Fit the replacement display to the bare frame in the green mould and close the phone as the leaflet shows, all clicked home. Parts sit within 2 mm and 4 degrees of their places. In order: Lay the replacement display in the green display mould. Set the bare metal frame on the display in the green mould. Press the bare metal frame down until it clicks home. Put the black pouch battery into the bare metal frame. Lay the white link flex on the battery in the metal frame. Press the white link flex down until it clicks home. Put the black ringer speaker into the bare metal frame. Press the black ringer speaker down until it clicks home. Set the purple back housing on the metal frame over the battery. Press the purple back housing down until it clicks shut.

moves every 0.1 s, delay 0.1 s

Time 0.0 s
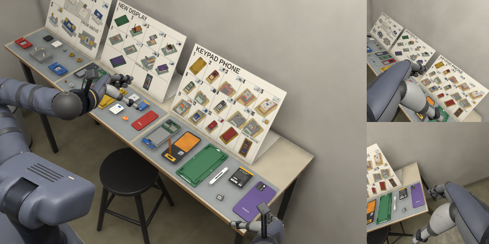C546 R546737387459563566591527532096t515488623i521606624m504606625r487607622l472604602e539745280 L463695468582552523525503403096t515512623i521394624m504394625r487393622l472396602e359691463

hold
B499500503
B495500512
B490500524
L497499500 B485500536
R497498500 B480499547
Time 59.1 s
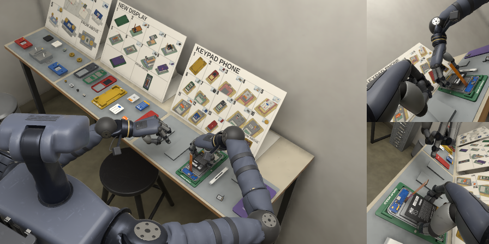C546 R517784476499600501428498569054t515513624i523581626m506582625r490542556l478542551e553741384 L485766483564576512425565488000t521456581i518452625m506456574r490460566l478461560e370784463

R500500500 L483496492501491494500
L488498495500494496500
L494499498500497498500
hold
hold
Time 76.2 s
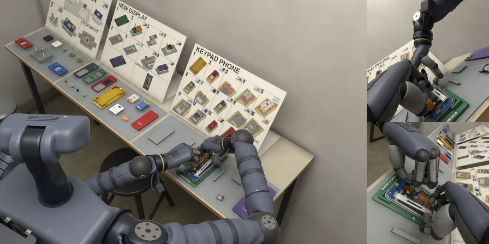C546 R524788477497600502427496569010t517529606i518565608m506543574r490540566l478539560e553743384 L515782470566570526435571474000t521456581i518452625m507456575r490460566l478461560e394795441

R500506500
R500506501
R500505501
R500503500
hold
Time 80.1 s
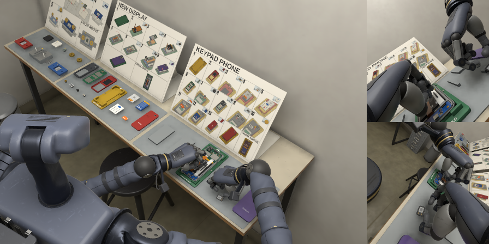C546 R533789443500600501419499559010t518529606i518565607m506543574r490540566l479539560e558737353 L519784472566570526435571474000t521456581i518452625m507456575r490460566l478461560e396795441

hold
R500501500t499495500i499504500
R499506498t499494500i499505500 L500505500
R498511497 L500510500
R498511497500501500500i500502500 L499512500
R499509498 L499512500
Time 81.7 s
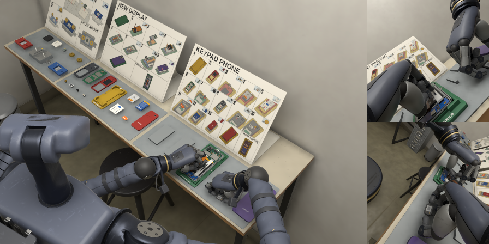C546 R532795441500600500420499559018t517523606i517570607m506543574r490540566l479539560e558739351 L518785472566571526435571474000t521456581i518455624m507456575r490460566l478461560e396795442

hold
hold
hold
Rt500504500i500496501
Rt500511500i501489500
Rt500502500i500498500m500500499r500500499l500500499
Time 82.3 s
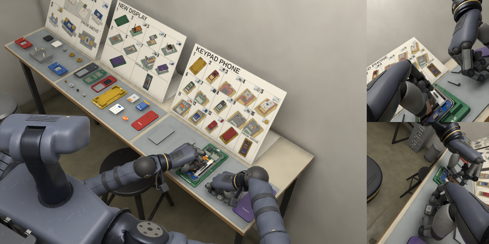C546 R532795441500600501420499559018t517524606i517570607m506543574r490540566l479539560e558739351 L518784472566570526435571474000t520456581i518453624m507456575r490460566l478461560e396795442

Rt501503498i501497498m500500497r500500497l501500497 L500500500
Rt501502498 L498499500
Rm500500497r500500497l501501497 L488498503500502502500
Rt500503500i500497500m500500497r500500497l501500497 L476496507499505503500
R499499500i500496500m500500497r500500497l501500498 L466494511499507504500
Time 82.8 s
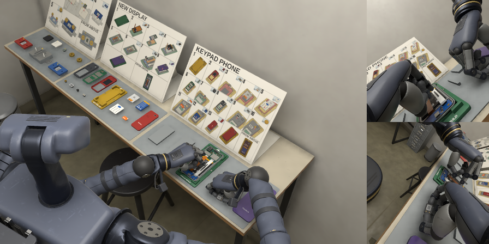C546 R532795441500600500420499560010t518529605i518565606m506543571r490540563l479539557e557739352 L516784472565571526433570475000t520456581i518453624m507456575r490460566l478461560e394794444

Rt500503500m500500497r500500497l500500498 L460494512499508505500
R500498500t500504499m500500497r500501497l500500498 L458493512498508505500
R500498500t501505499i501496499m500500497l500500498 L457493513498508506500
R500497500m500500497r500501498l500501498 L457493513498508506500
R499496500i501495498m500500497r500501498 L459493512498508505500
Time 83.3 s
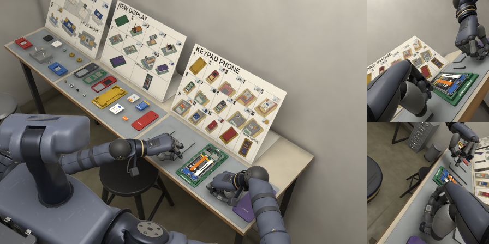C546 R532794441500600500420499560009t517530606i518564608m506543566r490541559l479539553e558738351 L495780478561577515424563483000t520456581i518453624m507456575r490460566l478461560e371784464

R498495498500503500500 L466494510499507504500
R497495496500506500500t500505498m500501499r500501499l500501499 L475496508499506503500
R497498494500508500500t500504498i500497499m500502499r499501499 L486498504
R497502494500508500500t500503499i500498500m500501501r499501500l500501500
R498506496500505500500t500502499m500500503r500500502l501500502
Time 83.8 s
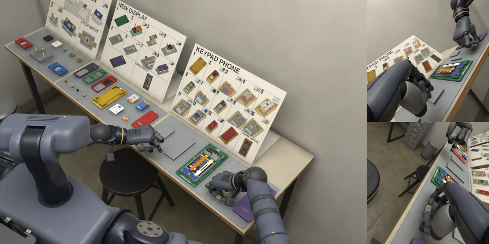C546 R531792440500600500424500566009t518530606i518564607m506544563r490542556l478541551e558737348 L479778483558581507419558490000t520456581i518453624m507456575r490460566l478461560e353768474

R499507499r500500503
Rm500499503l501499502
R500502500
hold
hold
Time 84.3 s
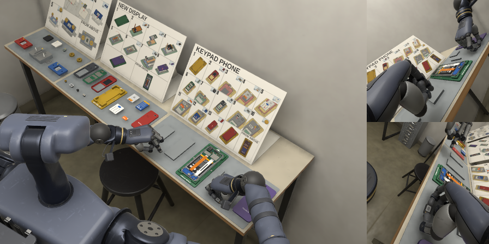C546 R531794439500600500427500569009t517530606i518564608m506544567r490542559l479541554e557737347 L479778482557582507419558490000t520456581i518453624m507456575r490460566l478461560e353768474

Ri500499499
Rt500500501i500499500
Rt500498500i500501500
Rt500496501i500503500
Rt500495501i500504500
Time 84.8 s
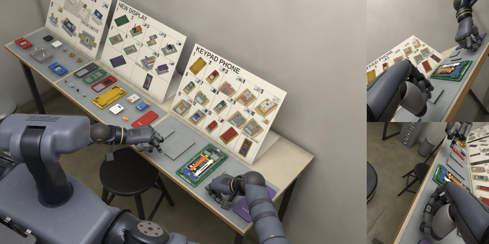C546 R531795439500600500427500569010t517529606i517565608m506544567r490542559l479540554e557737347 L479778482557582507419558490000t520456581i518453624m507456575r490460566l478461560e353768474

Rt499495500i499506500m500500502r500499502l500500501
Ri499506500m500500504r500500502l500500503
Rm500500505r500500502
Rm500500504r500500502
Rm500500503r500500502l500500502
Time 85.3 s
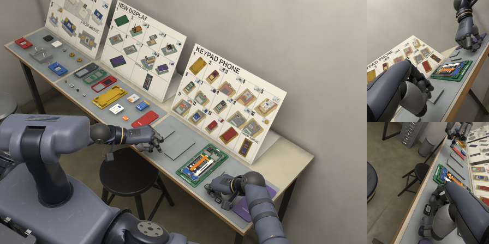C546 R531795439500600500427500569019t516523606i517571607m506543571r490542561l479540556e557737347 L479778482557582507419558490000t520456581i518453624m507456575r490460566l478461560e353768474

Rr500500502
Rr500500502
Rl500499501
Rt501508500i501492501r500499502l501499502
Rt501512500i501489501
Rt501508500i501494500r500499501
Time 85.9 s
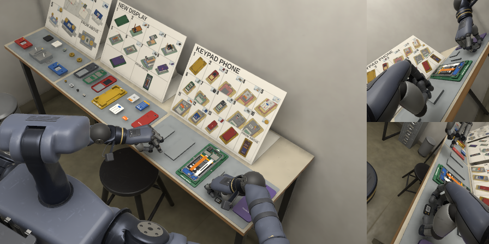C546 R530795439500600500427500569014t517527607i517568608m506543574r490541565l479539560e557737347 L479778482557582507419558490000t520456581i518453624m507456575r490460566l478461560e353768474

Rt500500499i500499499m500500499r500500499l500500499
Rt501501498i501498497m500500497r500500497l500500497
hold
Rt500503499i500496499m500500497r500500497l501500497
Rt500504499m500500497r500500497
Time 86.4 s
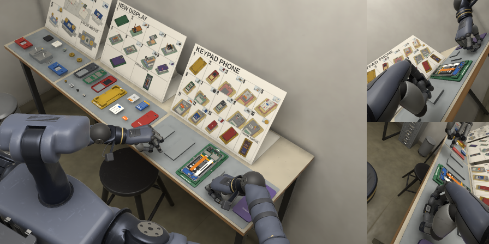C546 R531795439500600500427500569010t518530606i518565607m506543571r490540563l479539557e557737347 L479778482557582507419558490000t520456581i518453624m507456575r490460566l478461560e353768474

R500499500m500500497l501501498
Ri501495499m500500497r500500497l500500498
R500498500i501495498m500500497l500500498
Rt500505498m500500497r500501497l500500498
R500498500
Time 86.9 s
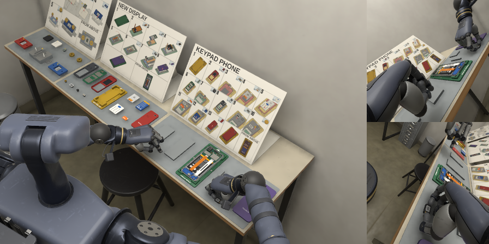C546 R531794439500600500427500569009t517530606i518565608m507544566r490540559l479540554e557737347 L479778482557582507419558490000t520456581i518453624m507456575r490460566l478461560e353768474

R500497500m500501497r500501498l500501498
R499492501
R497485503
R491484510r499501499l500501499
R480491521e502502523
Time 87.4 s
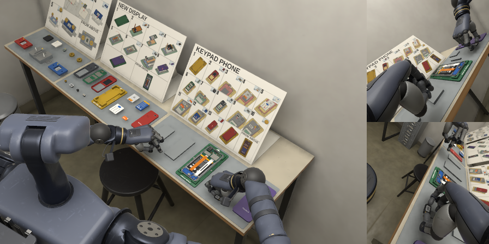C546 R530790440500600500428500569010t517530606i518565608m507545563r490541557l478541552e558736347 L479778482557582507419558490000t520456581i518453624m507456575r490460566l478461560e353768474

R473497529e501506533
R472499532e499509536
R472499532e497510536
R471499531e495510537
R472499530
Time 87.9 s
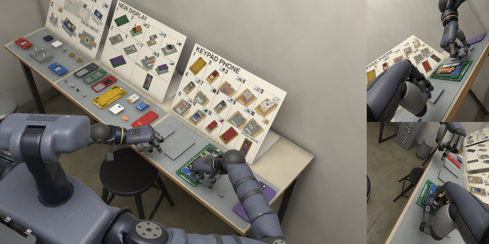C546 R515788456500600500427500569010t517530606i518565608m507545563r490542556l478542551e557740364 L479778483557582507419558490000t520456581i518453624m507456575r490460566l478461560e353768474

R473499529
R478500524
R485503516
R492504508
R496502502
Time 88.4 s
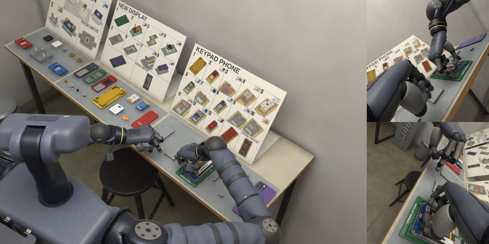C546 R504789469500600500427500569010t517530606i518565608m507545563r490542556l478542551e553743380 L479778483557582507419558490000t520456581i518453624m507456575r490460566l478461560e353768474

R499501500
hold
hold
R500500500500502500500
R500501500500503500500
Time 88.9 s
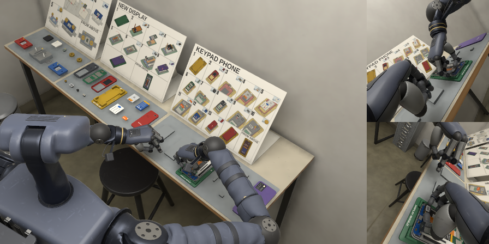C546 R503789469500600500428500569010t517530606i518565608m507545563r490542556l478542551e553744381 L479778482557582507419558490000t520456581i518453624m507456575r490460566l478461560e353768474

R501502499500503500500
R501501499500504500500
R500501499500504500500
R500502500500503500500
R500503500500502500500
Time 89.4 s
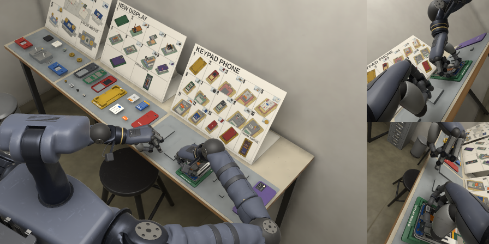C546 R503790469500600500433500574010t517530606i518565608m507545563r490542556l478542551e553744380 L479778482557582507419558490000t520456581i518453624m507456575r490460566l478461560e353768474

R500503500500502500500
hold
hold
Rt500504499i500496499r500501500
Rt500501500i500499500
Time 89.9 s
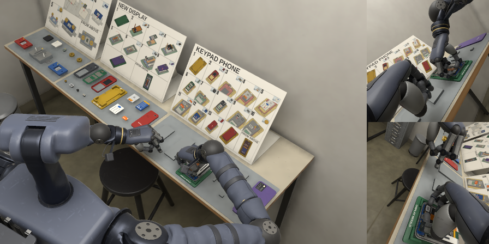C546 R503791469500600500434500575010t517530606i518565608m507545563r490542556l478542551e553745380 L479778482557582507419558490000t520456581i518453624m507456575r490460566l478461560e353768474

Rt500499500i500501500r500499500
Rt500497500i500502500r500499500
Rt500496500i500504500
Rt500496500i500504499
Rt500496500
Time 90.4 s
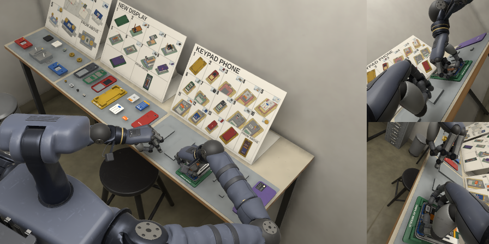C546 R503791469500600500434500575014t517527606i517568608m507545563r490542556l478542551e553745380 L479778482557582507419558490000t520456581i518453624m507456575r490460566l478461560e353768474

Ri500501500
Rt499498501
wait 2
R503490499500502500500
R508481496500505500500
R521482491499514500500m500499504r500500503l500499503
